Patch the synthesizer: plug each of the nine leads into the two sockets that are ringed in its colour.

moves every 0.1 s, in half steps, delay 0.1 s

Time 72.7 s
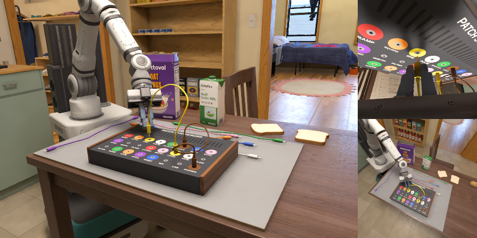C518 R474573462514574434596504526011e417469550

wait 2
R502500496
R504502495
R502506496
R499508498
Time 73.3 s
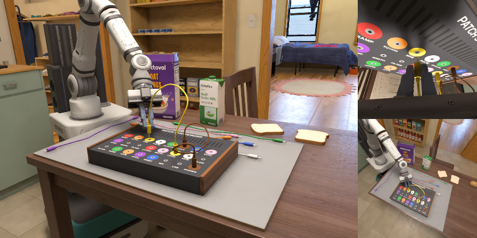C518 R475573461514574434596505526011e417469549

R498510501
R500512500
R500512500
R500510500
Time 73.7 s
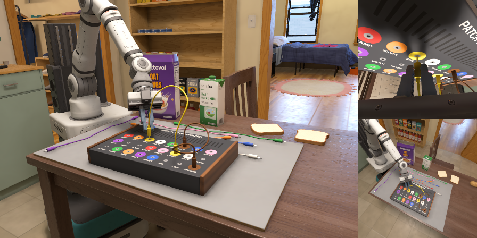C518 R475575461514574434596505526011e418470548

R498510501
R498514501
R500516500
R500516500
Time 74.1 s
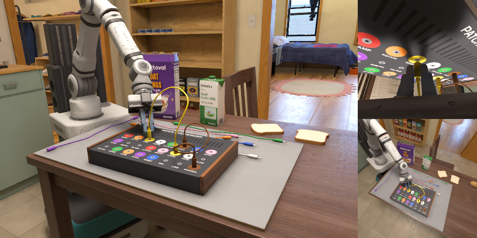C518 R475577461514574434597504526011e419471547

R500518500
R498520501
R498522501
R498524501
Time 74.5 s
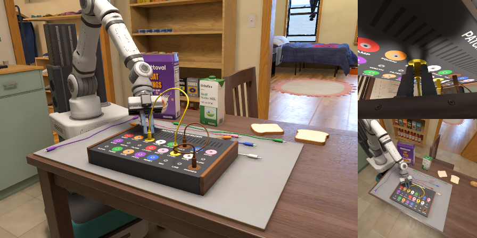C518 R475578461515573433597504526011e420471546

R497520500
R499516498
R499510498
R499506498
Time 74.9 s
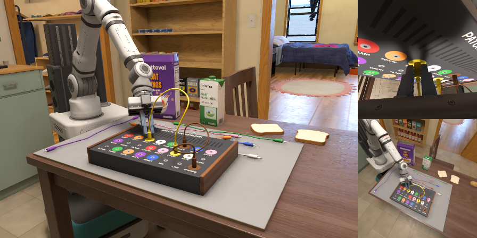C518 R475578461515572433597504526011e420471547

R500500500
R500496500
hold
hold
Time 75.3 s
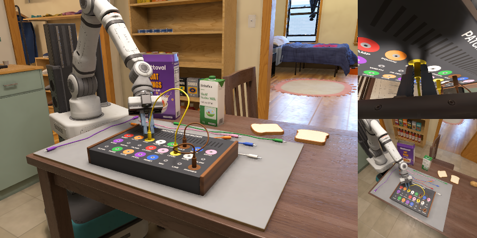C518 R475578461514574434596504526011e419471547

R500498500500500500512
hold
R500500500
R498502501
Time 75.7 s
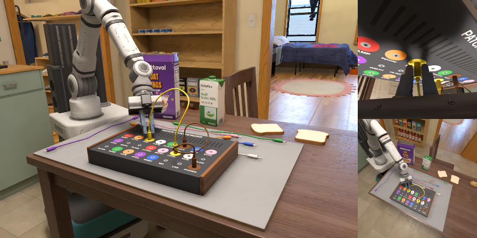C518 R475578461514574434596504526022e419471547

R496492508
R496476518
R493454538500504497500
R491436554504508495500
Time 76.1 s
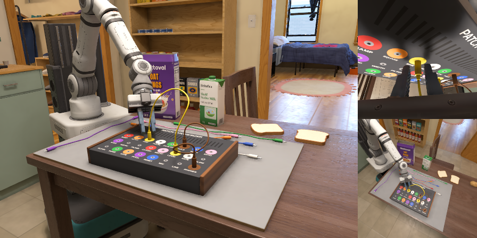C518 R474576463514574434597504526023e418470549

R489420568510520487500
R491418572516534478500
R511430567520542473500
R533446557524548469500
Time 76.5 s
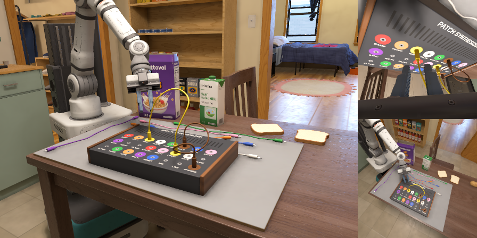C518 R472559478512578438599490507023e406461565

R558462547526552465500
R571474537528556464500
R577488522528556464500
R579498505528556461500
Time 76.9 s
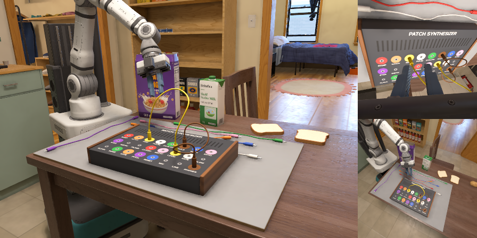C518 R484551488511586450588468465023e410463564

R574508489528556461500
R569514478527556462500
R564520469527556462500
R562524466528556461500
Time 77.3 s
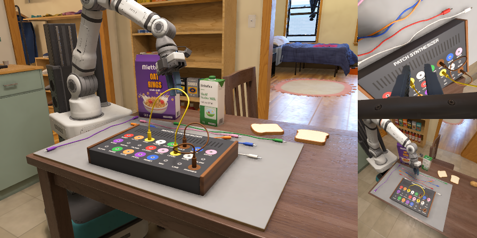C518 R500553485518591463554459426023e420468556

R559528465528556461500
R558534464525556461500
R557540467525556461500
R559546468527556462500
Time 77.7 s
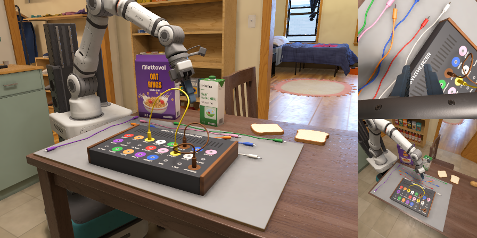C518 R514560478531591472506469405023e428475547

R562556469525554464500
R564566469523552465500
R563570470520542470500
R554566475514530479500
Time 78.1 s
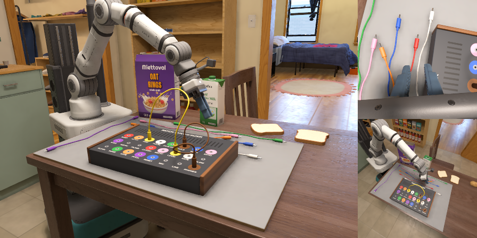C518 R526571472542587474466489407023e435482541

R534550485506516488500
R515530494502506493500
R503512498500502497500
hold
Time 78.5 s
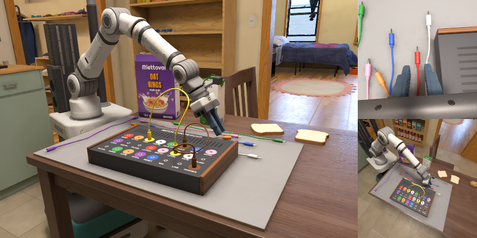C518 R534582468548584474452500412023e442491535

hold
hold
R508512497500502500494
R517524492
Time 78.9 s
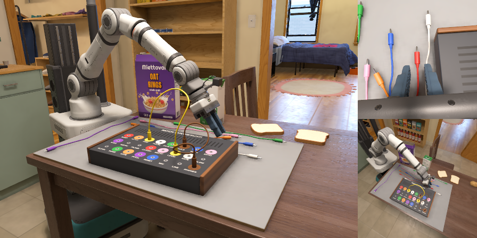C518 R534583468548584473451500413023e443492535

R523534490500504500500
R522536489500506500500
R518532491
R512526493
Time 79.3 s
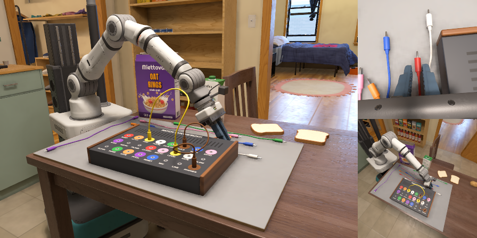C518 R539590466546584472449500414017e446497533

R505516496
R503510498
R502506499
hold
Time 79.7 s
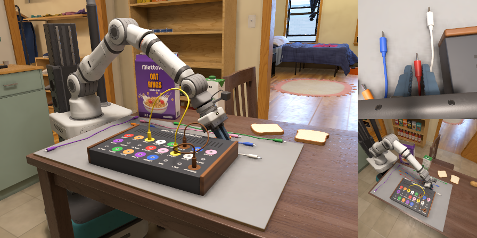C518 R540593465547584472449500414016e449500532

hold
R500502500500500500484
hold
hold
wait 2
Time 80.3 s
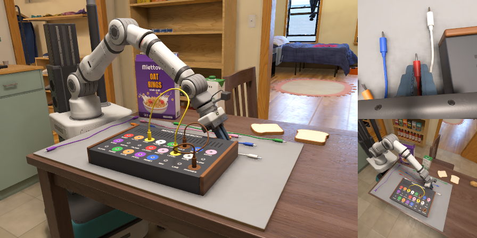C518 R540593465547584472449500414010e449500532

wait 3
R497490502
R489474506498498501500
R474450515498494504500
R456432528496488508500
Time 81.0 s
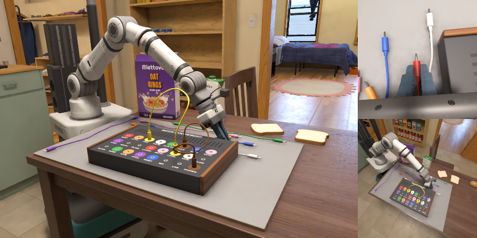C518 R537588466546584472450499413010e446496533

R437424540491476512500
R423422548489464516500
R420426550490456520500
R423432548488448521500
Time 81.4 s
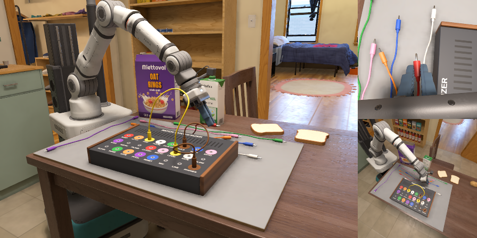C518 R522572476543587476473487404010e433480542

R427440545486442521500
R430446543486440518500
R434454542488438517500
R439462541488436514500
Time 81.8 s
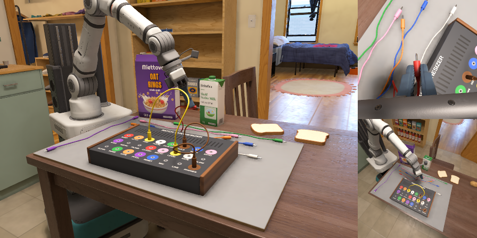C518 R507560485540590485519476405010e420470550

R444470542489434508500
R447476543489434506500
R450484543488436504500
R451490542486436501500
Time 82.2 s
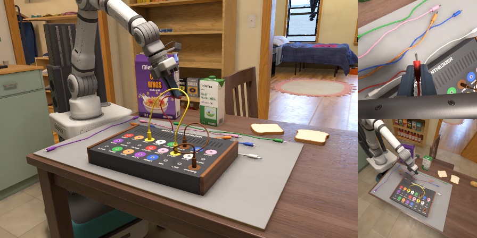C518 R496555493540591495557471424010e413466555

R455494544486436498500
R457498543486436495500
R457500543486438491500
R455500539483440488500
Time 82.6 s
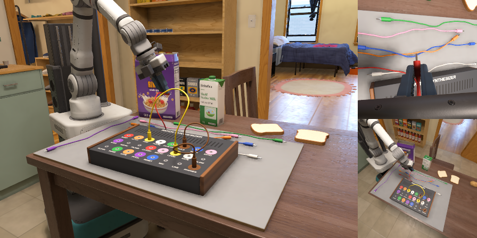C518 R485554504544590506586461467010e403462562

R451498535482440486500
R449496529481442484500
R446496521480444483500
R441494515477446482500
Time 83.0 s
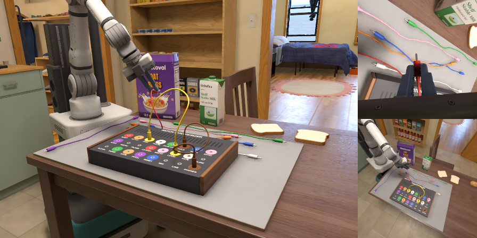C518 R476554510549586513586450506010e398460566

R439494506474448479500
R439492496473448478500
R439490489472450476500
R438488481471452474500
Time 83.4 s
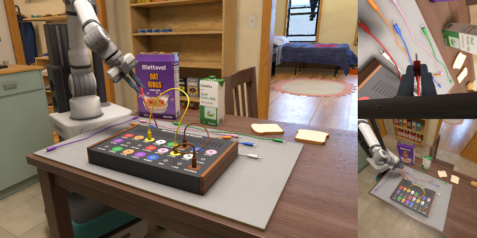C518 R461552510558579519563441551010e391459570

R436488475468454474500
R436492468466456475500
R438498461464458475500
R445506454460458473500
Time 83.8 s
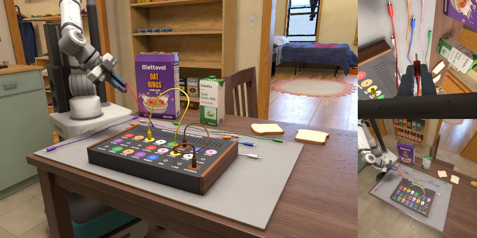C518 R447550503567571521530449581010e388459567

R465520444460462473500
R487534437460464473500
R515546434458466474500
R537554432458470474500
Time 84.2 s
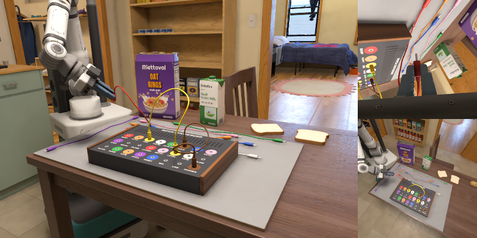C518 R444556490576562520496473596010e389463550

R545562431463476478500
R547562429470482483500
R540552440477490490500
R532538456486496495500
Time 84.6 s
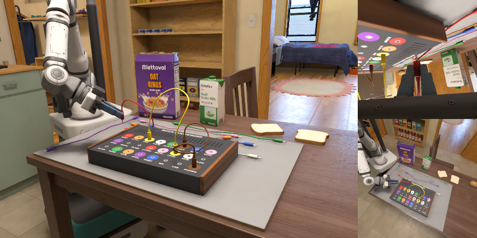C518 R452568477581556519480495598010e392470534

R520522473495498496500
R511512484499500498500
hold
hold
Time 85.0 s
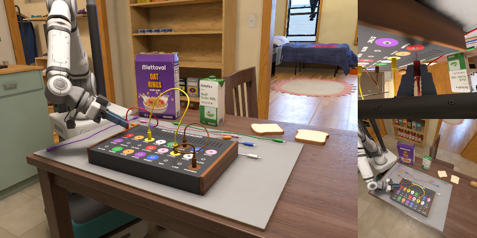C518 R456572471582555518479499598010e395476526

hold
hold
hold
hold
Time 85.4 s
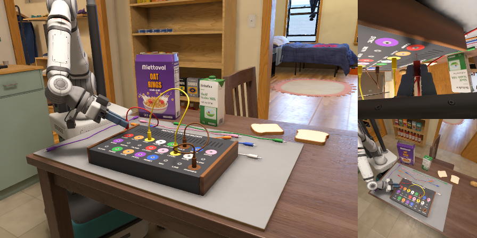C518 R456572471582555517479499598010e395476526

hold
R502500499
R504502499
R506504501
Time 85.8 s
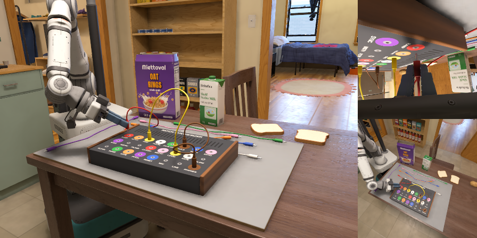C518 R456572471582555517479500598010e395476526

R501508502
R498510501
R500512500
R500512500
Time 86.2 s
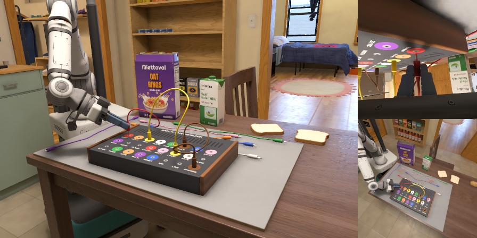C518 R457574471582555517479499598010e396476525

R500510500
R500510500
R500512500
R500514500
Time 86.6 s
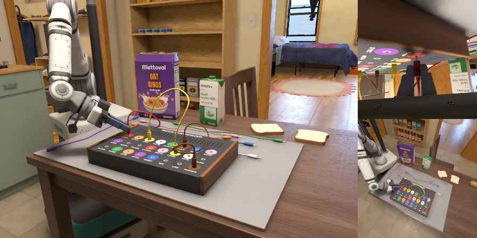C518 R457576471582555518479500598010e396478524

R500516500
R500516500
R500520500
R500524500
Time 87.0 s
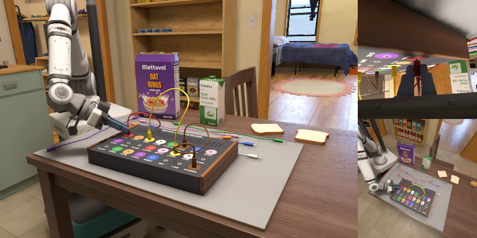C518 R457578471582554517479500598010e396479522

R500524500
R500522500
R500520500
R500514500
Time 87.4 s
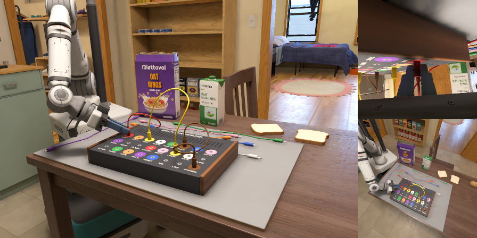C518 R457578471583553517479500598010e396479521

R500510500
R500504500
R500500500
R500496500
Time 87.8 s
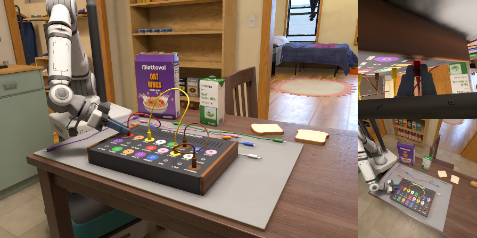C518 R457579471582554517479500598010e396479522

hold
hold
R500496500500500500512
R500498500
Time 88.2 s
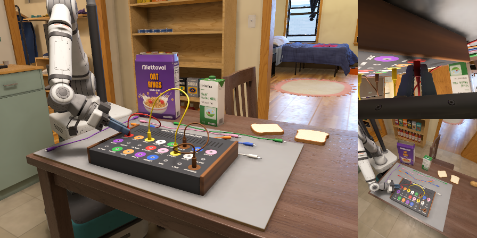C518 R457578471581556517479500598013e396478523

R500502500
R497504500
R492494499
R480482497
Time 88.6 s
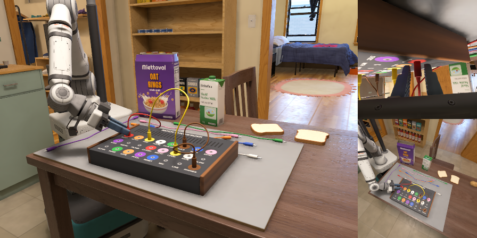C518 R457578471581555517479499598022e396478523

R460468493500502503500
R442458493500502507500
R450456517501506522500
R471464544505512536500
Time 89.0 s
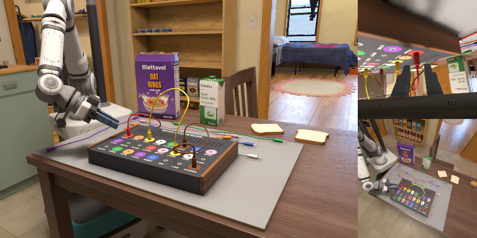C518 R446570471577562515482498598022e391472531

R491476564507516552500
R497490565509518561500
R500504560509518561500
R498516554507518560500
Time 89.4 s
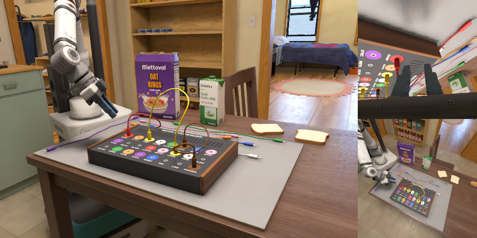C518 R445567484552585511496489599022e393465547

R497524545506518558500
R500526543507520560500
R504526545509520561500
R510526550510520563500
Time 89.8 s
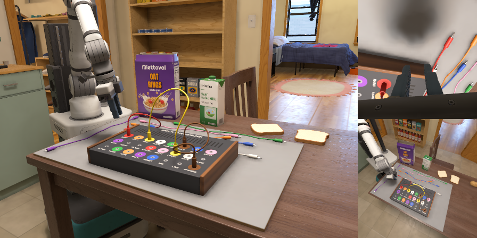C518 R444572494512599511516487598022e399463554

R521524554509520566500
R529522558508522567500
R537520562506520561500
R537520559506516548500
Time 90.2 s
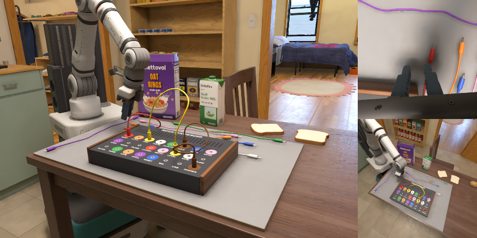C518 R450578507462591519537496593022e419470548

R522524536504510529500
R504524509502506513500
R496514501
hold
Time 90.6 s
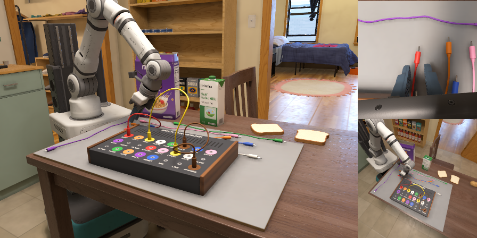C518 R453582512450584523542501591022e427475545

R500500500500500500500
hold
R500502500
R492512503502498499500
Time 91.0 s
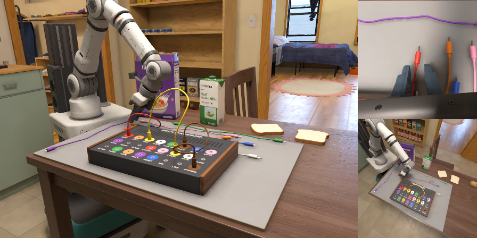C518 R453582512450584522542501591022e427475545

R484522505502496499500
R478532507500494500500
R476534511500494500500
R479534508
